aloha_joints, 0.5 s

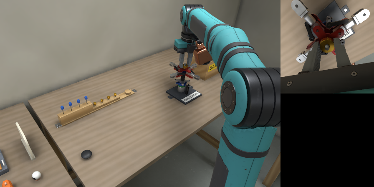R joints 38 2 93 0 85 168, 547 -383 1007, 0 0 -100, -44 -90 0, 26. Camera 0 378 1499, 60 -54 -59, -66 -76 2
[0.667, 0.035, 1.617, -0.004, 1.486, 2.929, 0.24]

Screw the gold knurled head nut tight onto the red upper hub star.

[0.667, 0.035, 1.616, -0.003, 1.486, 2.339, 0.37]
